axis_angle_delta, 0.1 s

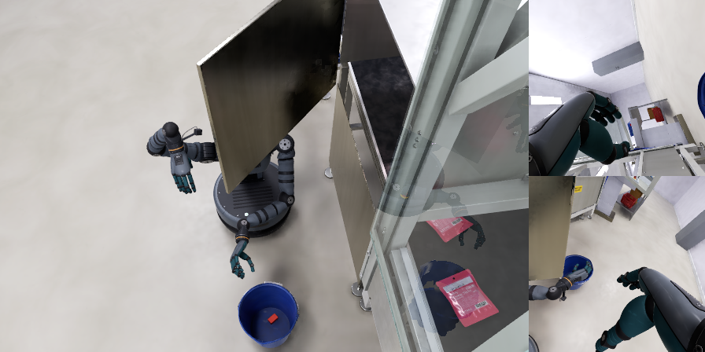R 331 -227 867, -2 12 -99, 100 4 -2, 96, tips 15 -12 123, 21 106 124, 4 106 125, -13 107 122, -28 104 102. L 609 -59 493, 87 45 -20, -49 84 -23, 42, tips 15 -19 124, 21 -75 126, 4 -76 125, -13 -76 122, -28 -78 110. Camera 1382 34 2360, -56 2 -83, 11 99 -5

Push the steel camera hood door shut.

right position: 0.0 0.0 0.0; rotation: -0.92 -0.37 -0.14 0.1
left position: -3.9 -2.1 4.6; rotation: 0.12 -0.99 0.05 10.0; gripper: 4.2; thumb: 0.0 0.0 0.0; middle: 0.0 0.0 0.0; little: 0.0 0.0 0.0
